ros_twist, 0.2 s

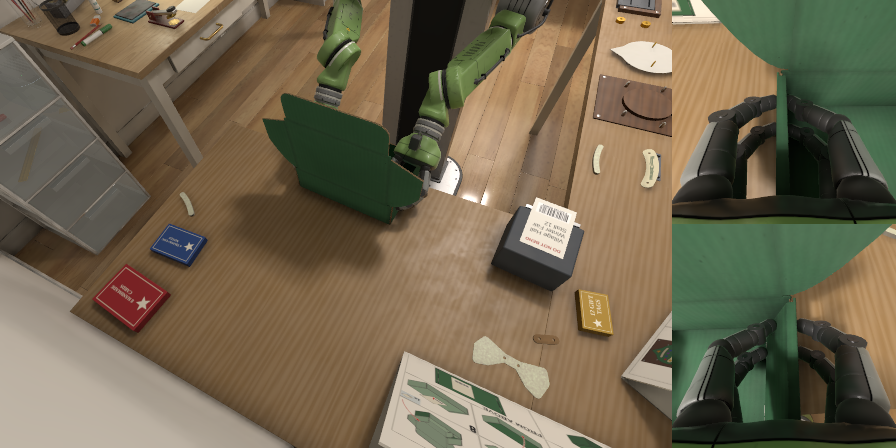R 507 -107 839, 71 -1 -71, -5 -100 -5, 18, tips 19 -14 146, 18 20 145, -18 20 145, -18 -29 145. L 520 112 840, 80 -8 -59, -10 -100 0, 3, tips 18 7 145, 18 -13 144, -18 -12 145, -18 8 143. Base. Camera 946 219 1463, -45 -27 -85, -44 90 -6

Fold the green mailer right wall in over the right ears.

right_twist: {linear: {x: 0.003, y: -0.008, z: 0.002}, angular: {x: 0.21, y: 0.03, z: 0.01}}
right_gripper: {position: 0.000}
right_thumb: {thumb_x: 0.000, thumb_y: 0.019, thumb_z: -0.006}
right_index: {index_x: 0.000, index_y: -0.017, index_z: -0.003}
right_middle: {middle_x: 0.000, middle_y: -0.022, middle_z: -0.007}
right_ring: {ring_x: 0.000, ring_y: 0.027, ring_z: -0.006}
left_twist: {linear: {x: 0.000, y: 0.000, z: 0.000}, angular: {x: 0.00, y: 0.00, z: 0.00}}
left_gripper: {position: 0.000}
left_thumb: {thumb_x: 0.000, thumb_y: 0.000, thumb_z: 0.000}
left_index: {index_x: 0.000, index_y: 0.000, index_z: 0.000}
left_middle: {middle_x: 0.000, middle_y: 0.000, middle_z: 0.000}
left_ring: {ring_x: 0.000, ring_y: 0.000, ring_z: 0.000}
cmd_vel: {linear: {x: 0.000, y: 0.000}, angular: {z: 0.00}}
